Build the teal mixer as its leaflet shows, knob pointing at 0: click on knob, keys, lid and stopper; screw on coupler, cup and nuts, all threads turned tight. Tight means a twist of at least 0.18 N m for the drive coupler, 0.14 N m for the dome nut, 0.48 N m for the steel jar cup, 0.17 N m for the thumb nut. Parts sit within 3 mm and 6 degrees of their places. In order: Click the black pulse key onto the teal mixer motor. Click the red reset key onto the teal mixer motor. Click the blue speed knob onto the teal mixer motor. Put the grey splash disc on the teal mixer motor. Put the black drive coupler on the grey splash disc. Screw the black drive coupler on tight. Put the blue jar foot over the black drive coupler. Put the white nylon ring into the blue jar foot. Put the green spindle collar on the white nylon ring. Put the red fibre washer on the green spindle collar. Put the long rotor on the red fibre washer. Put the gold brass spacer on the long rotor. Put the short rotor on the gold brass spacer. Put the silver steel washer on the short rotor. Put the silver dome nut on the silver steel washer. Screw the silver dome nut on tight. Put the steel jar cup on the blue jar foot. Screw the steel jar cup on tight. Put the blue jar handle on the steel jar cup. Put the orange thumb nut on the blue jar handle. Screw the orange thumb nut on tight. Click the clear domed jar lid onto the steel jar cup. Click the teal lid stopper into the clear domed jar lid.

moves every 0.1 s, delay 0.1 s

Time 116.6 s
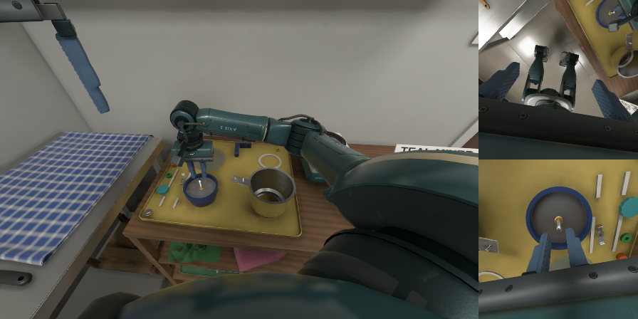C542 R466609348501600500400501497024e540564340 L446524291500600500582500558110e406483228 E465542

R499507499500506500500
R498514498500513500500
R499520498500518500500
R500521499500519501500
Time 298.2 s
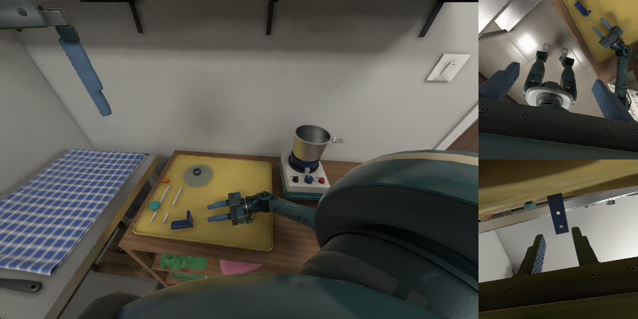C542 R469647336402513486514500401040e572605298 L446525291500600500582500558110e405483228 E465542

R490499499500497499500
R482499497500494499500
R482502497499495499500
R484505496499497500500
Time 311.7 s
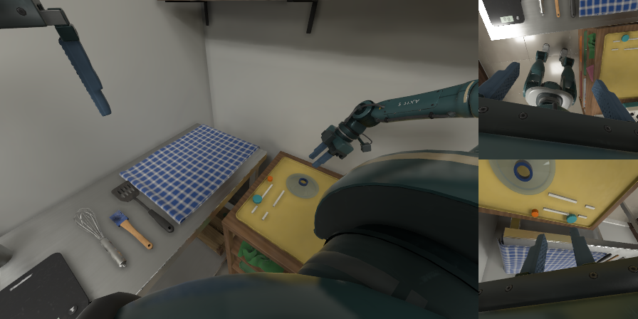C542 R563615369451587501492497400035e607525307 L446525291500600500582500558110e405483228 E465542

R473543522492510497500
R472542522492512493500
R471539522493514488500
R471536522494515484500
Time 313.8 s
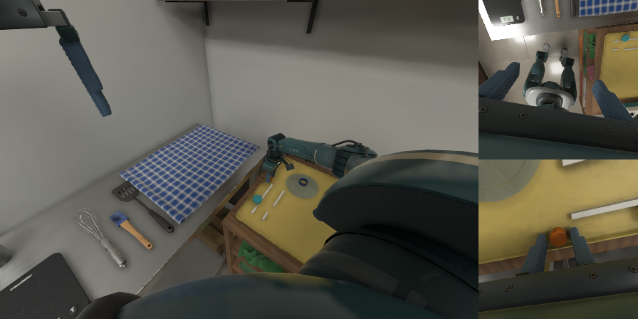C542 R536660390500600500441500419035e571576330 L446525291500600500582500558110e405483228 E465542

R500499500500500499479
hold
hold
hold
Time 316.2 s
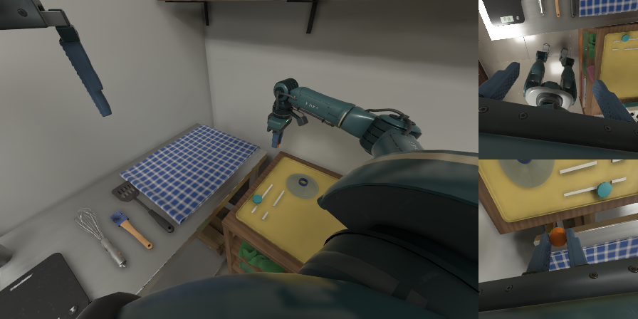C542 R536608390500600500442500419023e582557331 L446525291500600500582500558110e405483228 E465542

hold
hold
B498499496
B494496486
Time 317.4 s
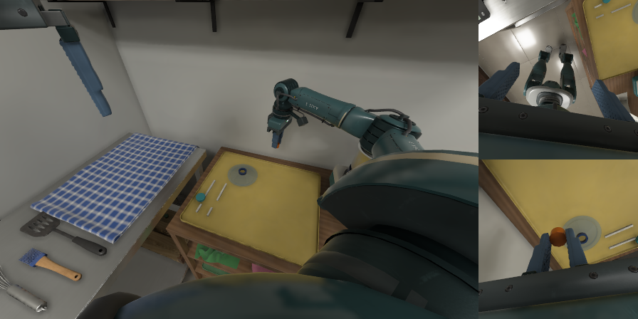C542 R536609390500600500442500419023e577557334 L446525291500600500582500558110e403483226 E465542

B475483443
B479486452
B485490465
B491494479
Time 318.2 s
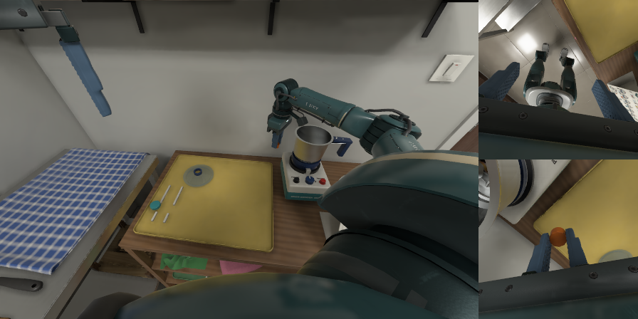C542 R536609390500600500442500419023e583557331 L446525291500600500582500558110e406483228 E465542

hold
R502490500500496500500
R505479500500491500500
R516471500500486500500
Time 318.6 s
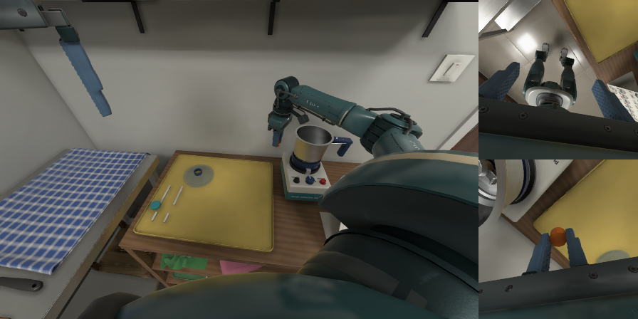C542 R536606390500600500446500416023e583556331 L446525291500600500582500558110e405483228 E465542

R528467500500483500500
R539469501500480500500
R547474501500478500500
R552480501500477500500
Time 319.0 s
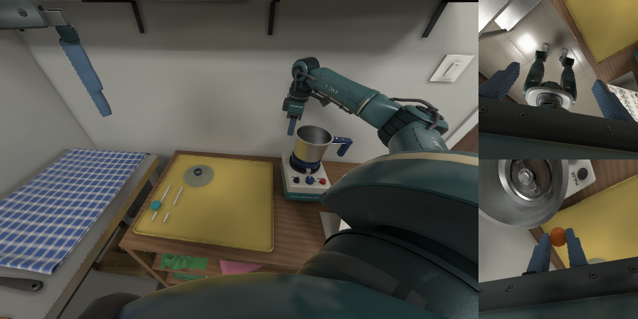C542 R553591391500600500475500403023e591549327 L446525291500600500582500558110e405483228 E465542

R555484501500476500500
R556487501500476500500
R556490501500477499500
R555495502500477499500
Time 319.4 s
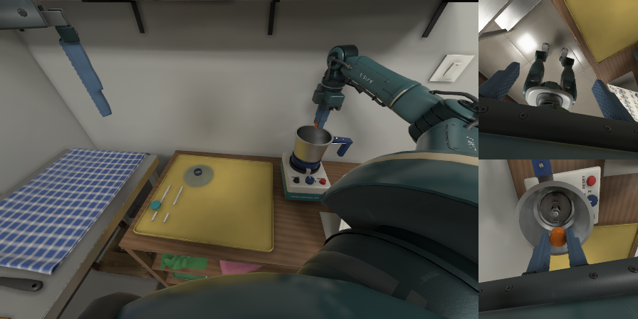C542 R575585391500600500506500400023e597544321 L446525291500600500582500558110e405483228 E465542

R553501502500478500500
R543511501501480500500
R531519501501484499500
R517520501500489499500
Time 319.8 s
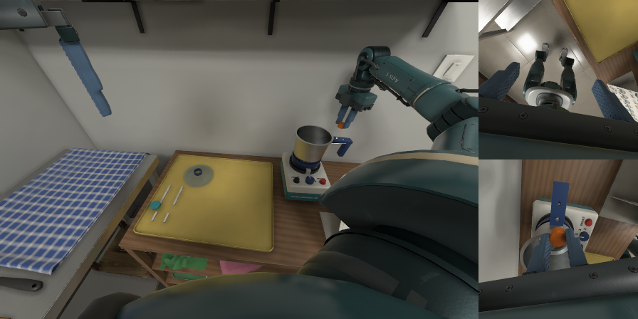C542 R596588392500600500537500407023e602542317 L446525291500600500582500558110e405483228 E465542

R505517501500494500500
R500510500500497500500
hold
hold
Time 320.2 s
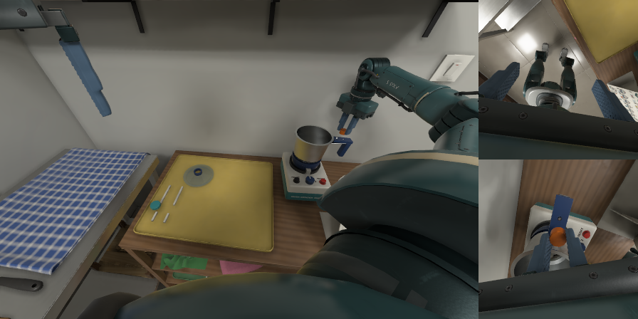C542 R599594392500600500544500410023e602542316 L446525291500600500582500558110e405483228 E465542

R500500500
hold
hold
R499499500
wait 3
R498501501
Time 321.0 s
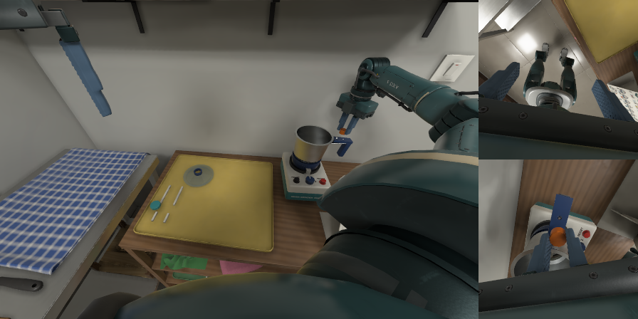C542 R598594392500600500544500410023e602542316 L446525291500600500582500558110e405483228 E465542

R496501501
R495501501500499500500
R495501501
R495502501500499499500
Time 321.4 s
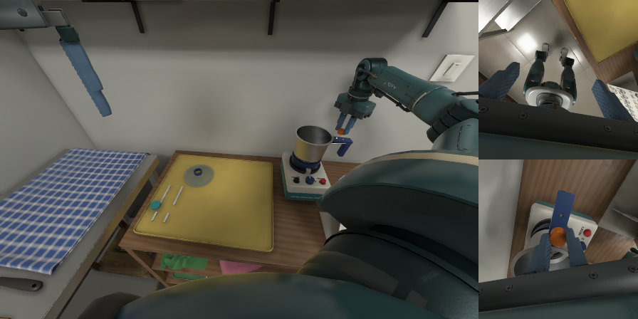C542 R596594392500600500545500411023e602542317 L446525291500600500582500558110e405483228 E465542

R495502501
R497504501500499500500
R499505500
R500506500
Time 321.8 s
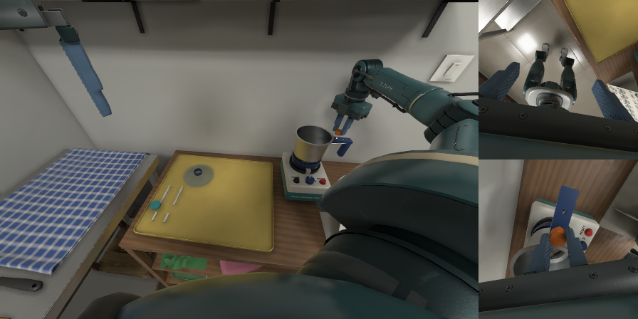C542 R595596393500600500546500411023e601543317 L446525291500600500582500558110e405483228 E465542

R501505500
R500505500
R500505500
R500506500
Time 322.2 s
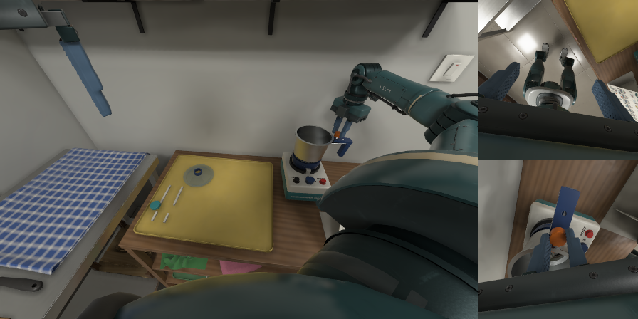C542 R595598393500600500546500411023e601543317 L446525291500600500582500558110e405483228 E465542

R500506500
R500506500
R500500500
hold
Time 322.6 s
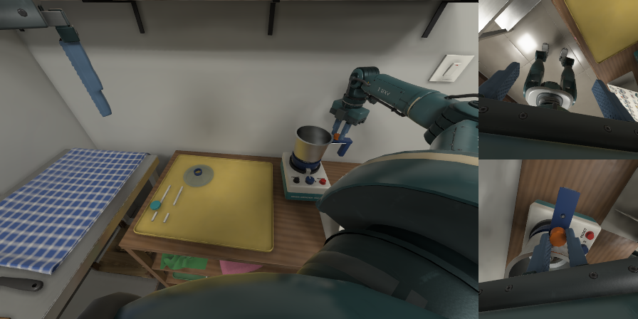C542 R595600393500600500546500411023e601543317 L446525291500600500582500558110e405483229 E465542

hold
hold
R500497500
hold
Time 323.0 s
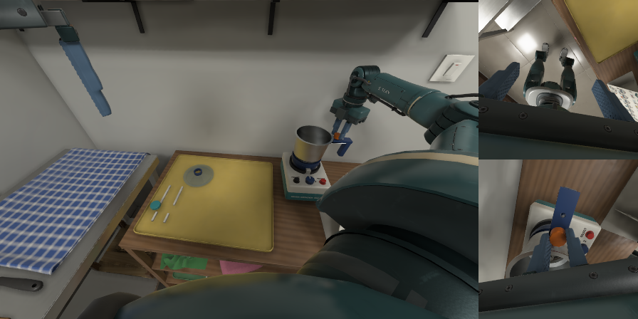C542 R595599393500600500546500411023e601543317 L446525291500600500582500558110e405483229 E465542

hold
R499501500
R499501500
R500502500
hold
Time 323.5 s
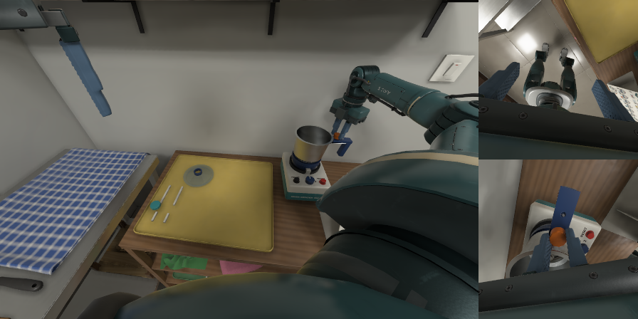C542 R595599393500600500546500411023e601543317 L446525291500600500582500558110e405483229 E465542

hold
hold
R500501500
hold
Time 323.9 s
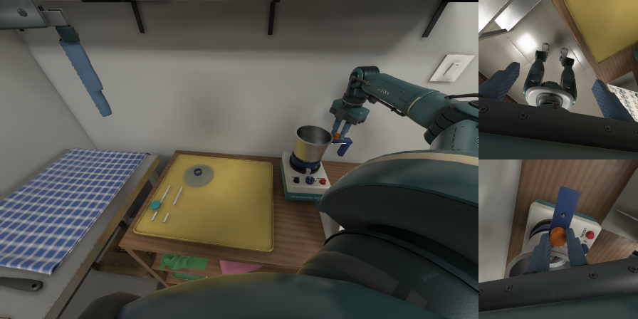C542 R595600393500600500546500411023e601543317 L446525291500600500582500558110e405483228 E465542

R499501500
R500501500
R500502501
hold
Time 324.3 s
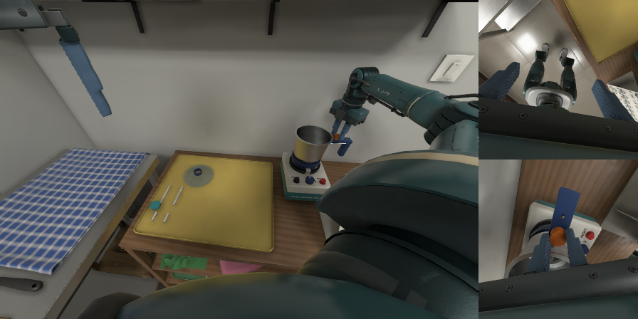C542 R595600393500600500546500411023e601543317 L446525291500600500582500558110e405483228 E465542

hold
R499502501
hold
R500502500
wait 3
R499501500
R500501501
hold
R500501499
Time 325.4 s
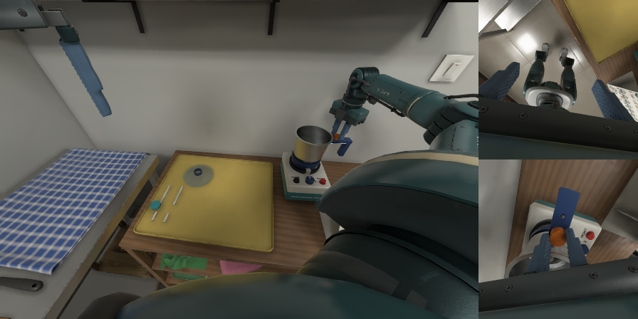C542 R595600393500600500546500411023e601543318 L446525291500600500582500558110e405483229 E465542

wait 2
R499502500
R498501500
hold
R498501502
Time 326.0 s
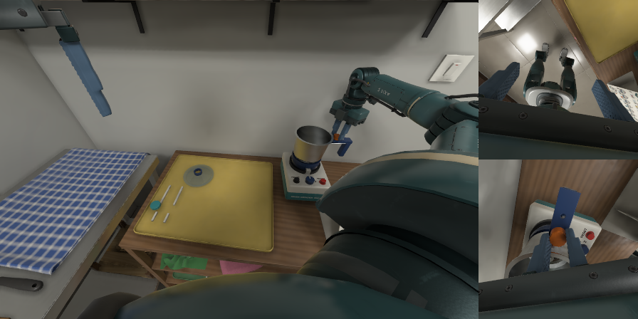C542 R595600393500600500546500411023e602543317 L446525291500600500582500558110e405483229 E465542

R499502502
R500501502
R500501502
R501502502
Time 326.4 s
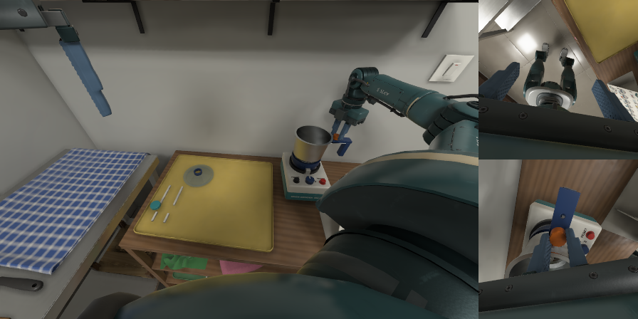C542 R595600393500600500546500411023e601543318 L446525291500600501582500558110e405483229 E465542

hold
R501501500
R502501499
R502501498
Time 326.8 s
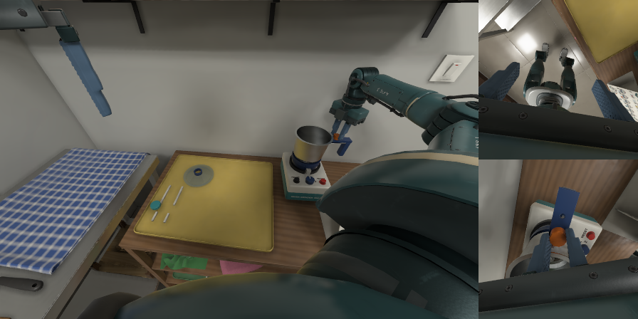C542 R595600393500600500546500411023e601543318 L446525291500600500582500558110e405483229 E465542

R502501497
R501501497
R501502497
R500501499
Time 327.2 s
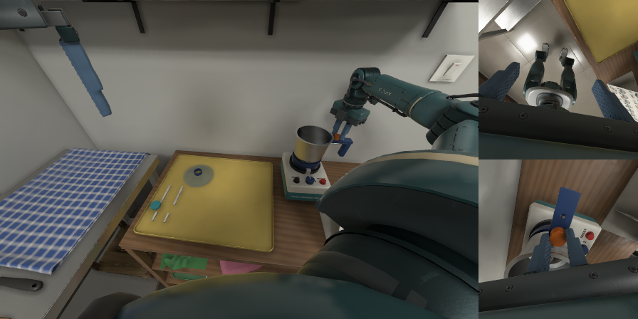C542 R595600392500600501546501411023e602543317 L446525291500600500582500558110e405483229 E465542

R498501500
hold
R497502500
R496501501
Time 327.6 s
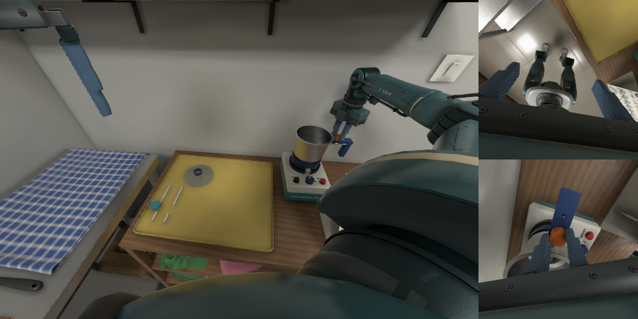C542 R595600392500600501546500411023e602543317 L446525291500600500582500558110e405483229 E465542

R495501502
R496501503
R497502503
R497502503
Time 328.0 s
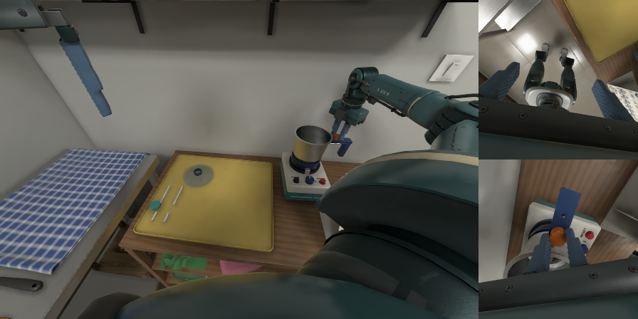C542 R595600392501600500546500411023e601543317 L446525291500600501582500558110e405483229 E465542

R498501502
hold
R499501501500499500500
hold
R499501500
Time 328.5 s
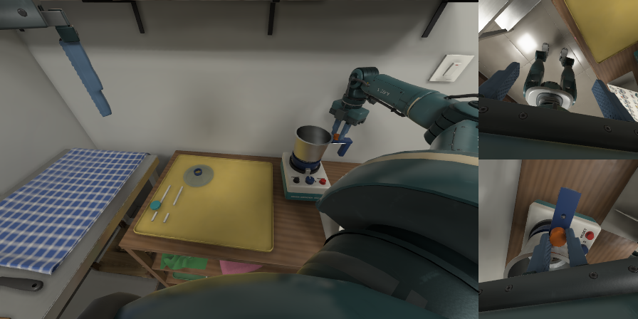C542 R595600393501600500547500412023e601543317 L446525291500600500582500558110e405483229 E465542

R500501500
R500501500
R499501500
R499502500
hold
R499503500500500500500
R500502500
hold
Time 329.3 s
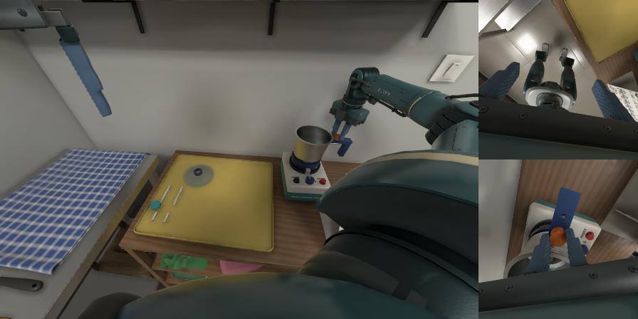C542 R595600392501600501547500412023e602543317 L446525291500600500582500558110e405483229 E465542

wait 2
R500501501
R500501502
R501501502
R501501502
R501501503
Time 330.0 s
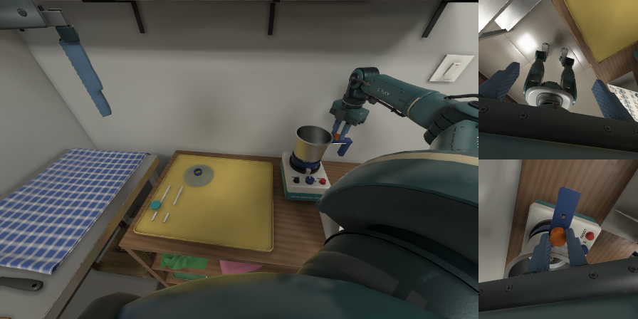C542 R595600393500600500547500412023e601543318 L446525291500600500582500558110e405483229 E465542

R501501502
R502501501
R503501501
hold
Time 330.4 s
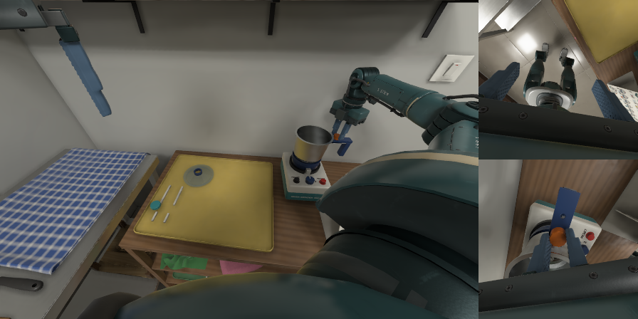C542 R595600393500600500547500412023e601544318 L446525291500600500582500558110e405483229 E465542

R504501501
R502502500
R501502500
R500502500
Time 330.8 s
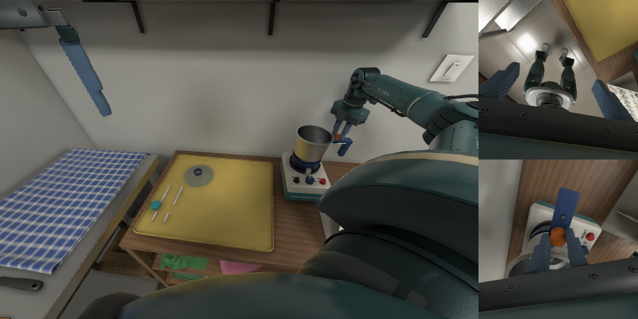C542 R596601393500600500547500412023e601543318 L446525291500600500582500558110e405483229 E465542

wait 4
R501502500
R502501500
R503501499
R504502498
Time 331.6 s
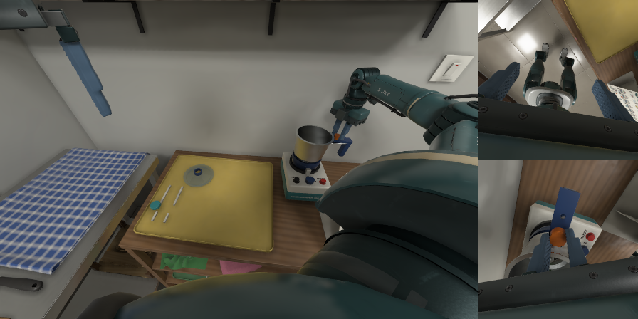C542 R596601393500600501547501412023e602543317 L446525291500600500582500558110e405483229 E465542

hold
R503501498
R503501497
R502501496
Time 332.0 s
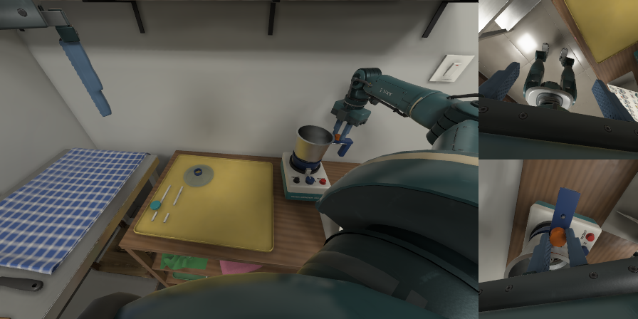C542 R596601392500600501547501412023e602542316 L446525291500600500582500558110e405483228 E465542

hold
R500501498
R499502498
R498502498
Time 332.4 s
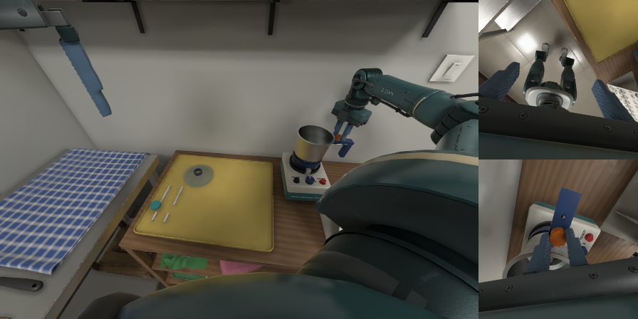C542 R597601392500600502547501412023e603542316 L446525291500600500582500558110e405483228 E465542

hold
R498501500
R497501500
R496502500
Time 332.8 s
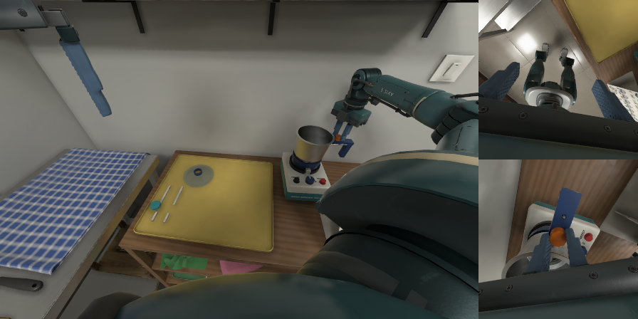C542 R596601392501600501547500412023e603542316 L446525291500600500582500558110e405483229 E465542

hold
R497502500
R496501501
R496501502
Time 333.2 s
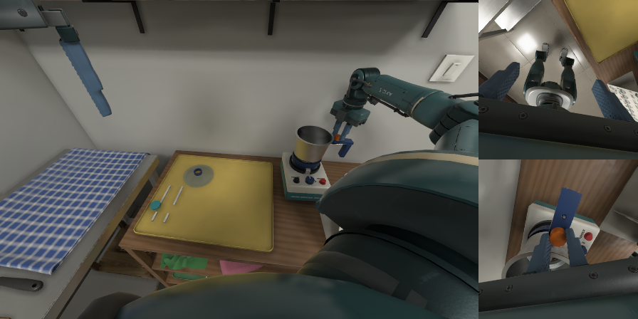C542 R596600392501600501547500411023e602542316 L446525291500600500582500558110e405483229 E465542

R496501502
hold
R497501503
hold
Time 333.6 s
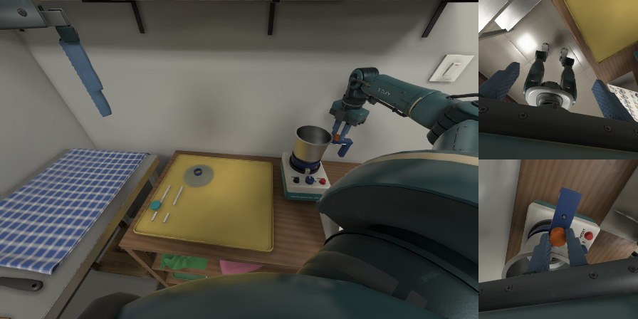C542 R595600392501600500547500412023e602543317 L446525291500600500582500558110e405483229 E465542

R496501504
hold
R497502502
hold
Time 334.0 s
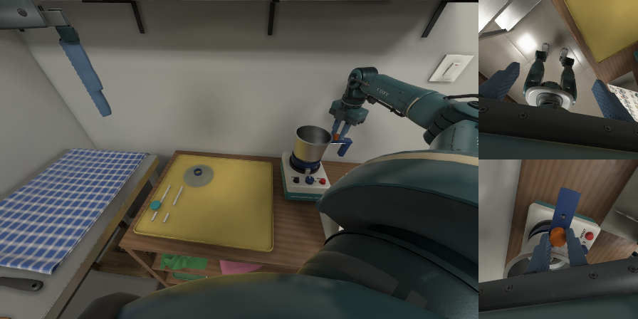C542 R595600393502600500547499412023e601543318 L446525291500600501582500558110e405483229 E465542

R498501501
R499501501500499501500
R499501500
hold
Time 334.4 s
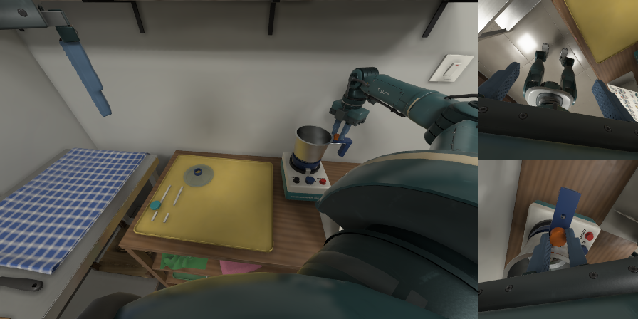C542 R595600392501600500547500412023e601543317 L446525291500600500582500558110e405483229 E465542

R500501500
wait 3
R500502501
R500501502
R500501502
R501501503
